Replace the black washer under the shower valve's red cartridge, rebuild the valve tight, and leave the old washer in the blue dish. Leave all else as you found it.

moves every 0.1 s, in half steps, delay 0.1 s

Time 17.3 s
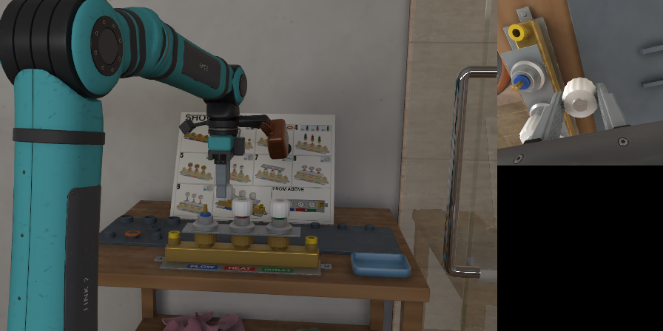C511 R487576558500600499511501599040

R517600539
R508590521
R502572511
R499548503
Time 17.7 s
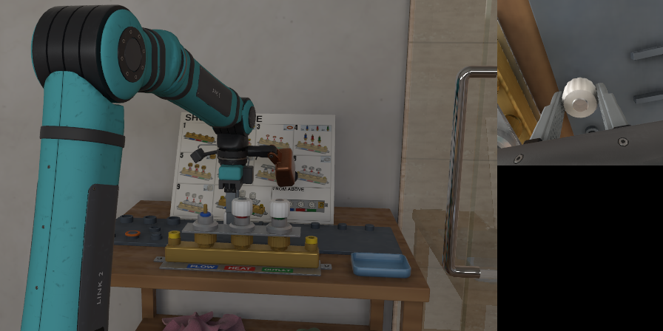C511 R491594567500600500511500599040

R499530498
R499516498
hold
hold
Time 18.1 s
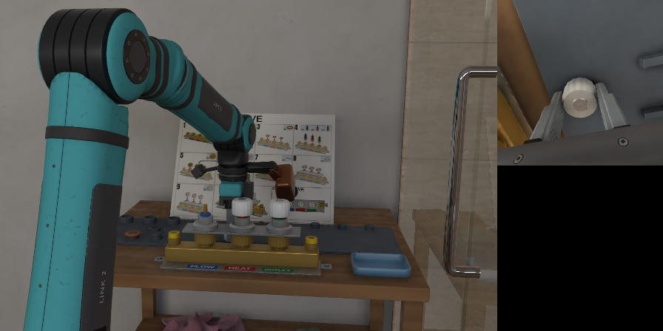C511 R492601567500600500511500599040

hold
R499496498500500500515
hold
hold
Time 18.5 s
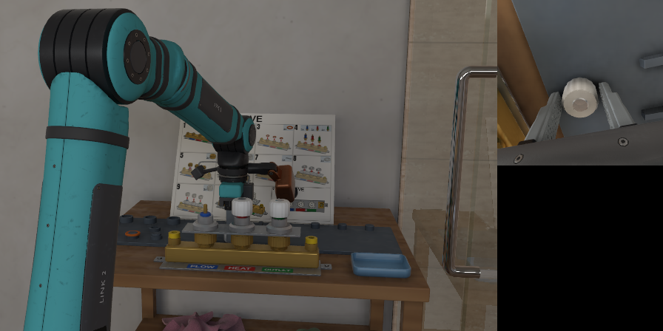C511 R492601567500600500511500599056

hold
R498496497
R498490497
R498480497
R499460498
R498440497
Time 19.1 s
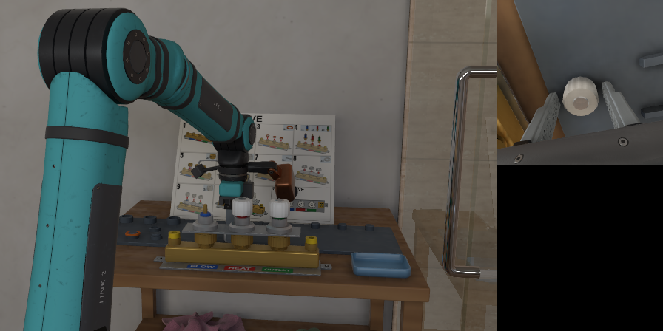C511 R492600567500600500511500599055

R499408491
R502384480
R505372459
R509378435
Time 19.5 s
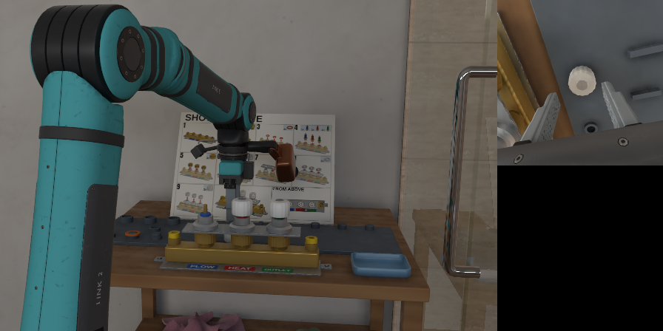C511 R492586566500600500511500599055

R513394409
R516414391
R516442383
R516472391
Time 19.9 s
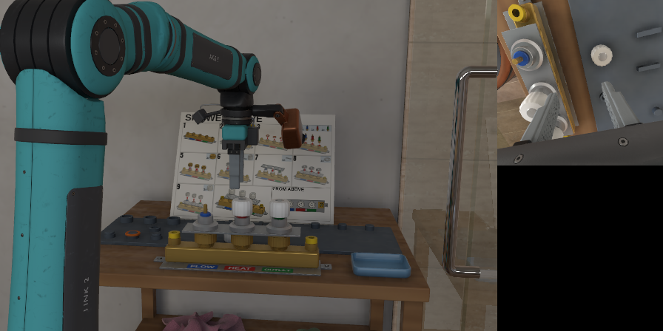C511 R494567552500600500511500599055

R512516417
R506550446
R502566473
R500560488
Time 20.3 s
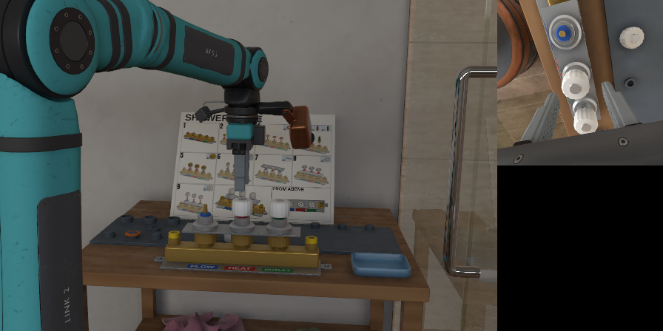C511 R497567536500600500511500599055

R500544496
R499528498
hold
R499502498
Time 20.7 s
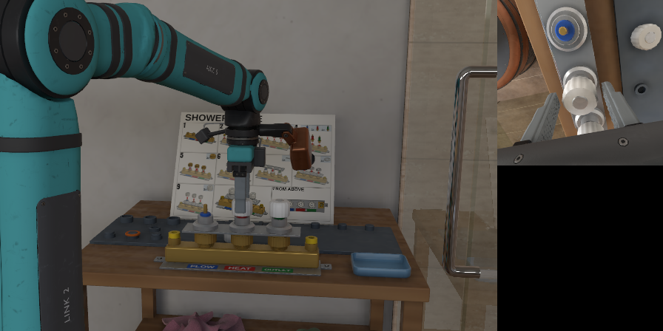C511 R497577535500600500511500599055

hold
hold
R499498498500500500472
hold
hold
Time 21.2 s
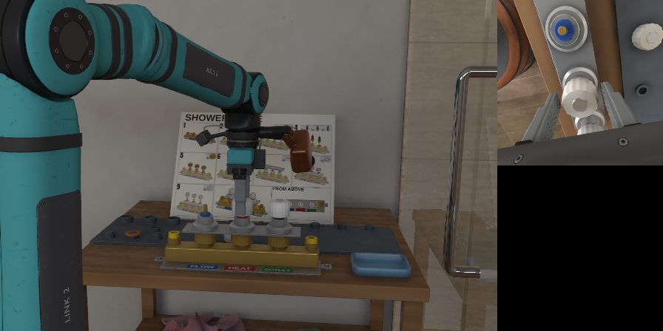C511 R497577535500600500511500599043

hold
R498496497
R498490497
R498482497
R498464497
R496452500
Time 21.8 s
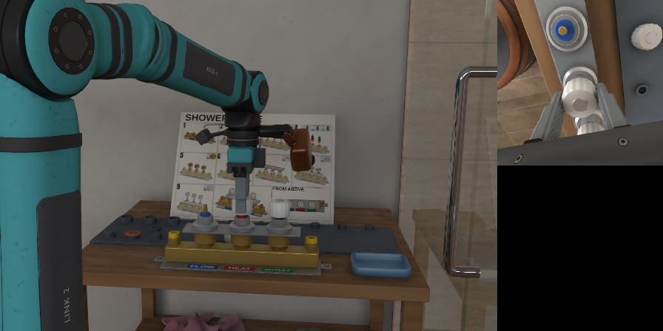C511 R497576535500600500511500599040

R490452514
R479464530
R465492557
R450522581
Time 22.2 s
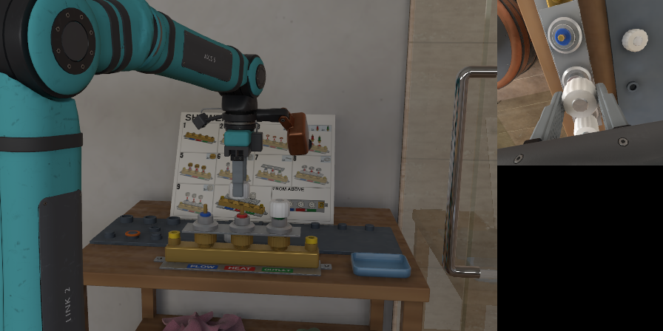C511 R495569538500600500511500599040

R440550599
R434566605
R436578602
R441586594
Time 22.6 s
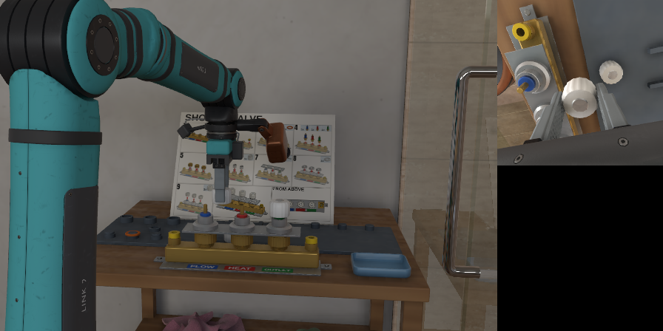C511 R484578556500600499511501599040

R451590576
R464588556
R478576533
R488560515
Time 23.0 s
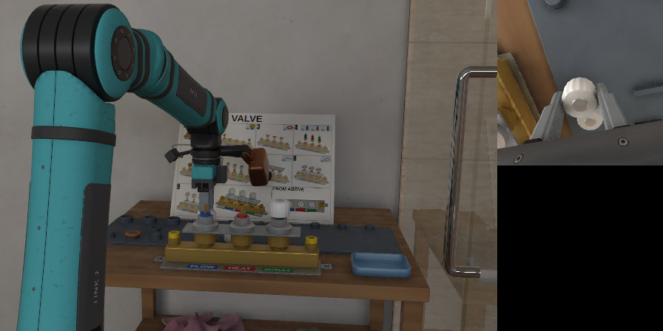C511 R476594569500600499511501599040

R495538503
R497524499
hold
hold
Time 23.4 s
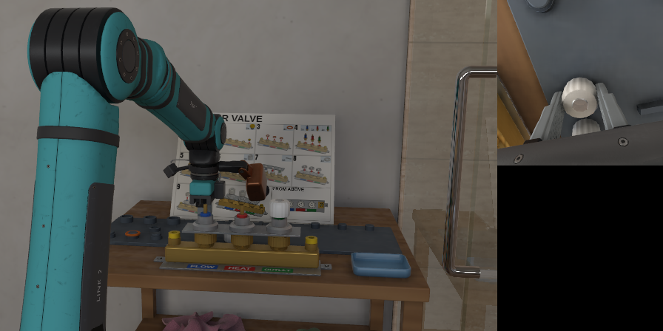C511 R475601571500600500511500599040

hold
R499496498500500500515
hold
hold
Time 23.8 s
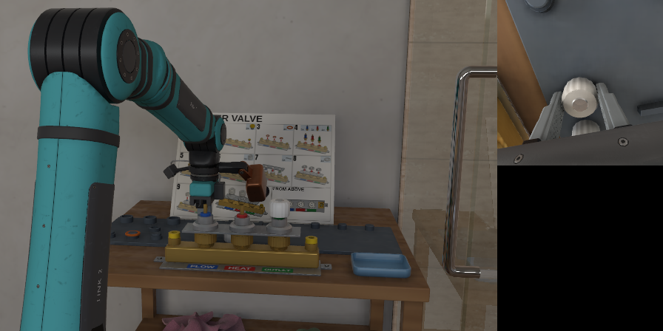C511 R475602571500600500511500599053

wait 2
R499494498
R499488498
R499472498
R498456497
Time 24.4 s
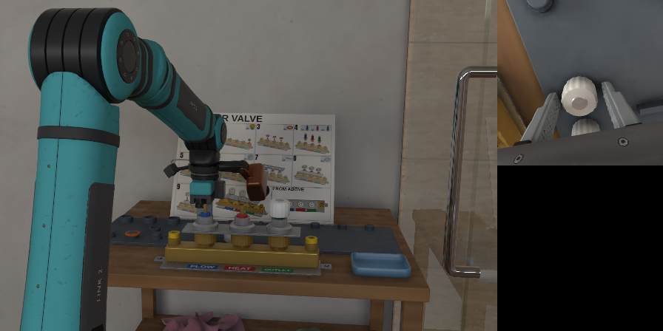C511 R475601571500600500511500599055

R505434492
R513416483
R536404463
R559404439
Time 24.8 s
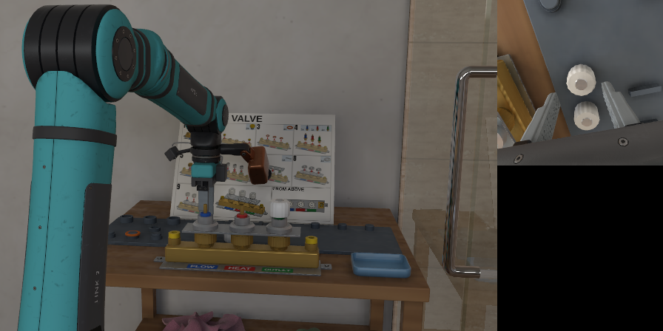C511 R477589569500600500511500599055

R580414421
R592424409
R597436403
R602444400
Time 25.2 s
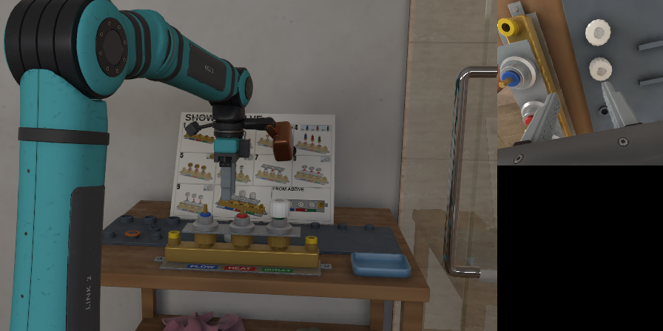C511 R491574556500600500511500599055

R601458401
R597470403
R579492419
R558514442
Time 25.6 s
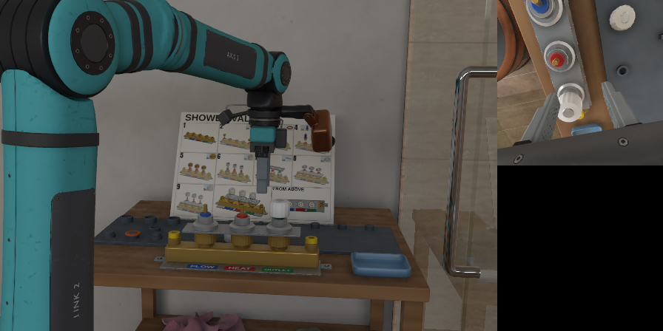C511 R510567539499600500511500599055

R532538468
R512550485
R503546493
R498532497
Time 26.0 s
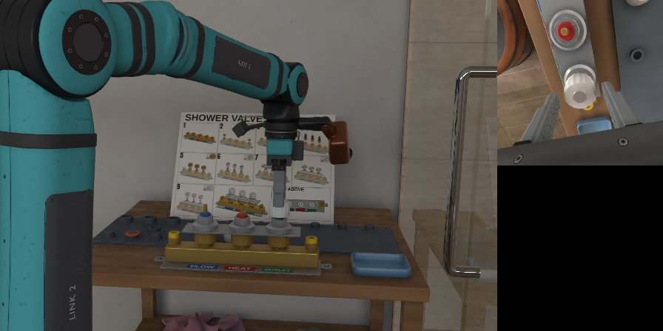C511 R515574533500600500511500599055

R499518498
hold
hold
hold
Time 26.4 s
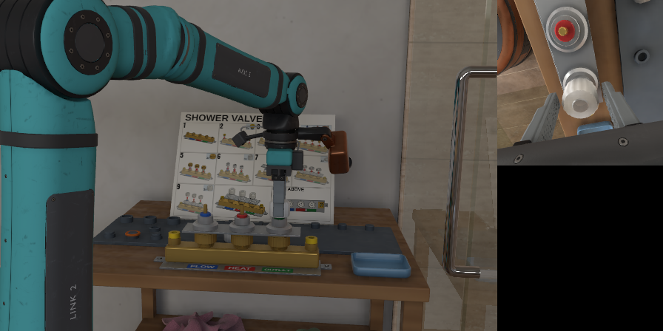C511 R516577533500600500511500599055

R499496498502500499472
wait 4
R499494498
R499488498
R499474498
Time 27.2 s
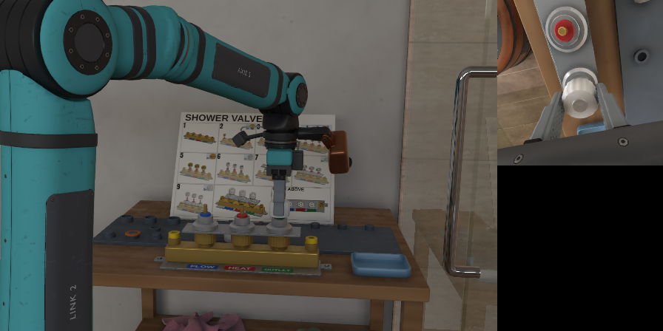C511 R516577533500600500511500599040

R499456498
R492450505
R480452517
R458468538
